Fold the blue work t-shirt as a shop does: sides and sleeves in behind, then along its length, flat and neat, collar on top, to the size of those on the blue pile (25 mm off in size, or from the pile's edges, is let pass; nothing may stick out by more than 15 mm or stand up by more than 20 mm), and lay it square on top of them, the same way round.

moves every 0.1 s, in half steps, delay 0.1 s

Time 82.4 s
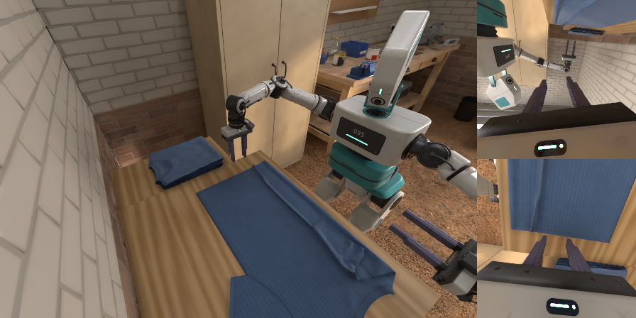C540 R495657441500600500415500447050e542597499 L602629339447479582417531454051e695650328

L423498537504514497500e416518489
L426510530484508501500e422496490
L426516525472504502500e427478490
L426516525468502502500e430470491
L428514526463502502500e433462495
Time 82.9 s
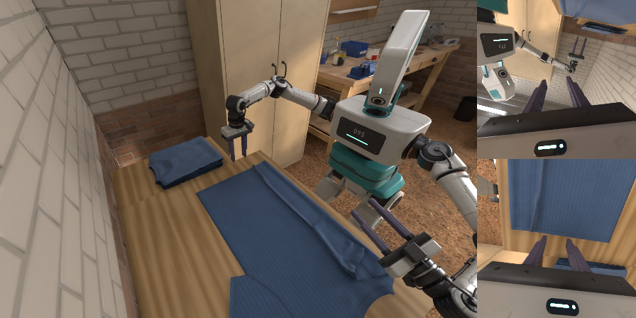C540 R495657441500600500415500447050e542597499 L581630348457486589412530463051e673648325

L431510525462502501500e434454498
L435504523460500500500e439448500
L437502517459500501500e444442505
L442498513457500501500e446434509
L447494507455498500500e453428512
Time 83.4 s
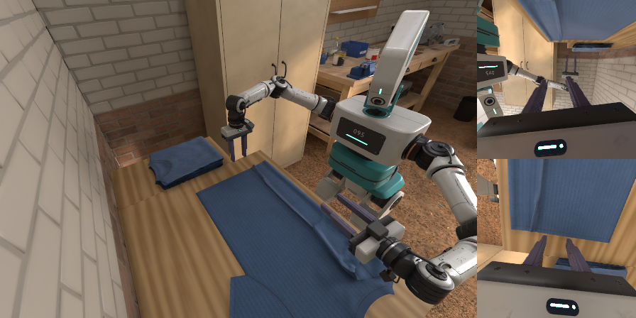C540 R495657441500600500415500447050e542597499 L564632354459515590411516457051e658637325

L453488499454498501500e461424516
L457482492454496501500e463426519
L463476485454494501500e473426522
L468470479454494501500e473426527
L473466473456492502500e484428528
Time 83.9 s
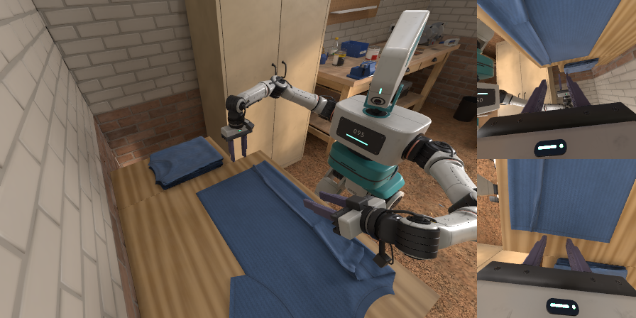C540 R495657441500600500415500447050e542597499 L551627353457554572412494453051e644613332

L478470469455490500500e487430529
L486482457454490494500e487438534
L498510447454490485500e484448532
L511544443458490476500e485466526
L522566444465490471500e486484518
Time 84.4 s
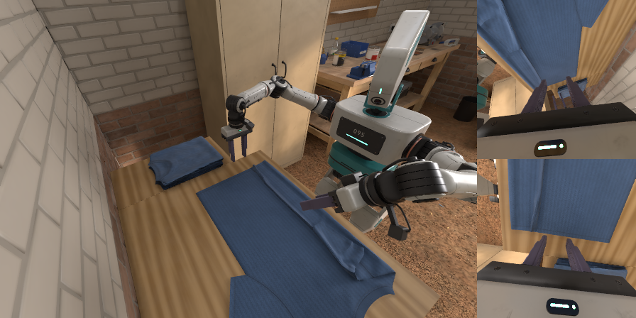C540 R495657441500600500415500447050e542597499 L547624342458582539415480452051e640598340

L528574445471492469500e485496512
L533572447475494469500e484502510
L535566453477494470500e486502511
L538556456480494474500
L535544462482494478500
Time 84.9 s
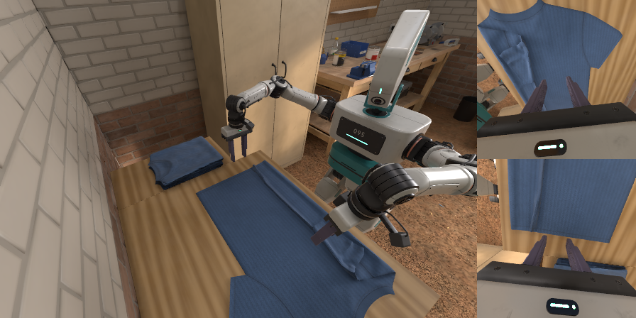C540 R495657441500600500415500447050e542597500 L556643327482597514414491450051e636598342

L531534466485496481500
L525526472487496482500
L521520477489496486500
L515514483492498489500
L512510490495500493500
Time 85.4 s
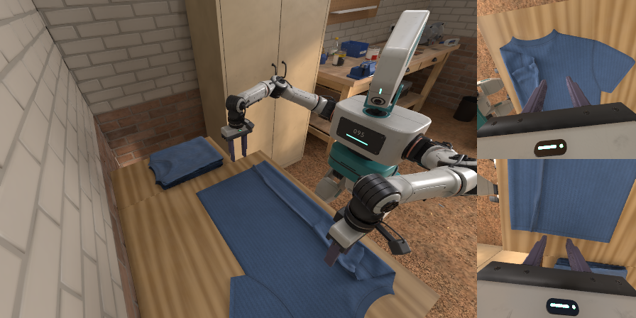C540 R495657441500600500415500447050e542597500 L563651319498600502415499447051e634599343

L505504494
hold
L500500500
hold
hold
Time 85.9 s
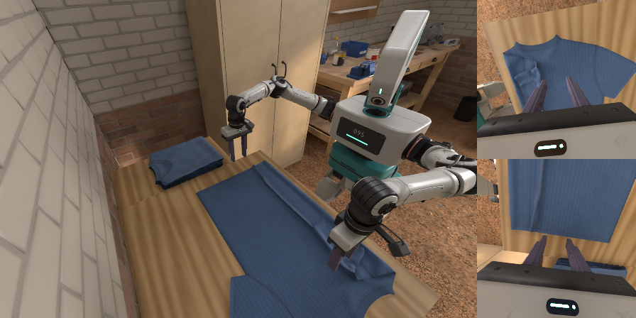C540 R495657441500600500415500447050e542597500 L565652318500600500415500447051e634599343

B503500500
B512500500
B526500501
B541500501
B551500501
B556500501
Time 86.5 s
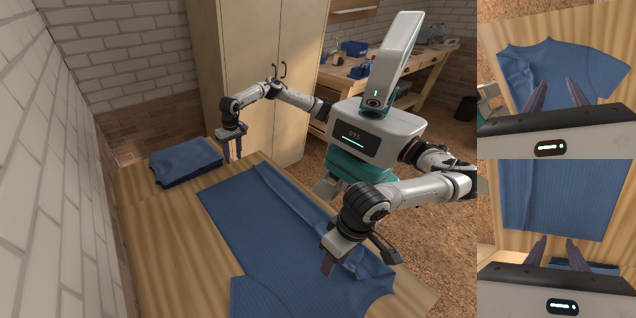C540 R484657434500600500416500447050e528597491 L554652311500600500415500447051e620599335

B556500501
B552500501
B543500501
B531500501
B515500500
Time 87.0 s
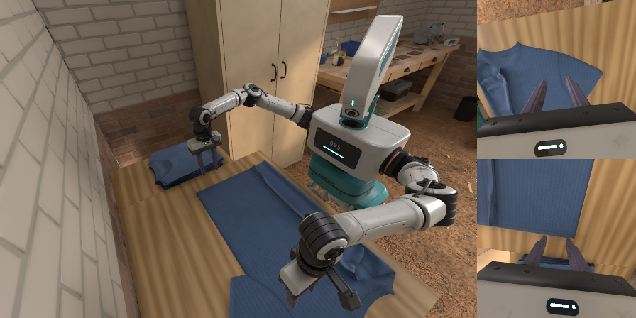C540 R460657418500600500416500446050e506597476 L530652295500600500415500447051e599599321

hold
hold
hold
hold
hold
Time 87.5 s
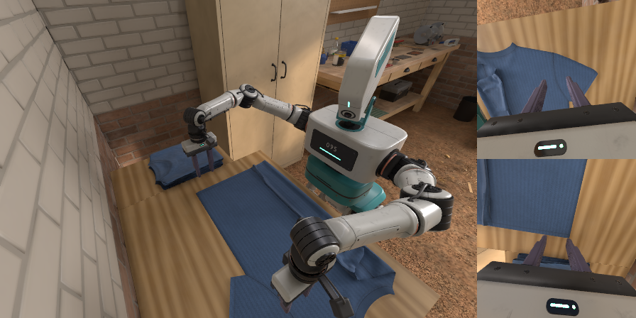C540 R459657418500600500416500446050e506597476 L529652295500600500415500447051e598599321

hold
R498506499 L496508498
R495516497500500500495 L491518495500500500496
R490528497 L486534493
R487538498500500500490 L480546490500500500493
R486548497 L475558487
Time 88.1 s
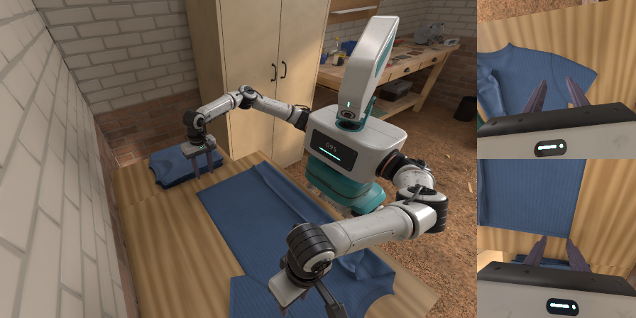C540 R457661417500600500416500446050e505598475 L527656294500600500415500447051e596601321

R484554496500502500488 L471564485
R485556495 L473568486
R487554495 L477566488497500501497
R490550497 L483558489
R495546497 L488552492
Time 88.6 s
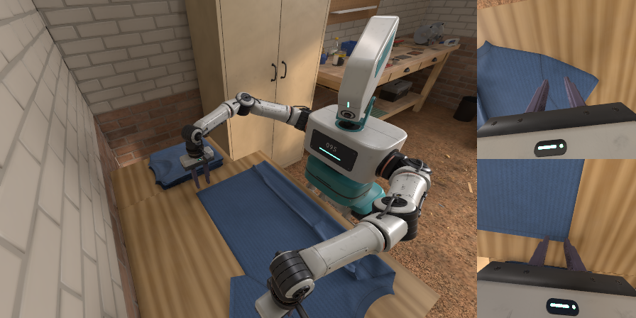C540 R453676416500600500415500447038e502607473 L520675290500600500415500447041e587614323

R496540498 L490546493500500500500
R496534498500500500497 L491538495
R496526498 L495528497
R498520499 L498520499
R500512500 L499512497
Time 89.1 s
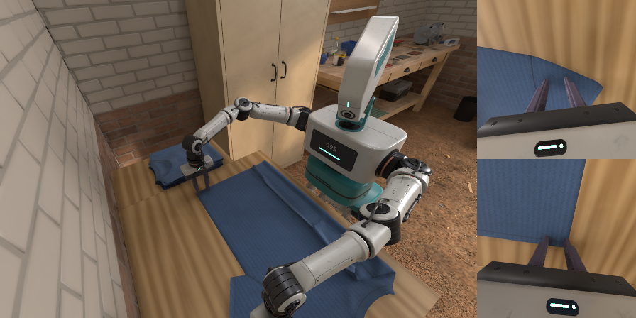C540 R452686416500600500415500447035e501611472 L518686289500600500415500447041e584620325

R500508500 L498508499
L500504500500500500497
L500504500500500500509
hold
hold
